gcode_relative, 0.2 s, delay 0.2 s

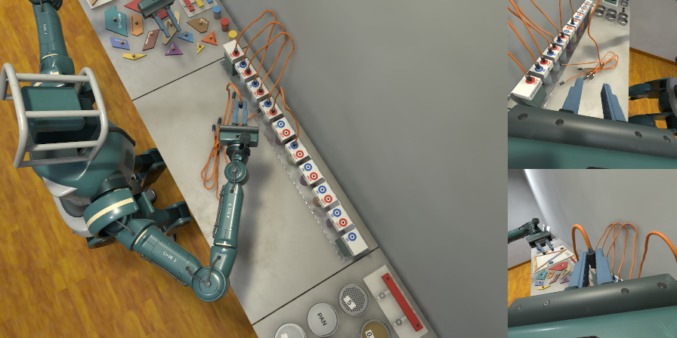R 493 -97 391, 52 86 1, 86 -52 1, 12. L 438 280 317, 12 -86 -50, -99 -13 0, 30. Base. Camera 249 -540 1429, 17 23 -96, 88 -48 4

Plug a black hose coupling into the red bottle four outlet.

T1 G91 G1 X-3.4 Y16.0 Z23.8 A-4.4 B3.3 C3.6 S0.0
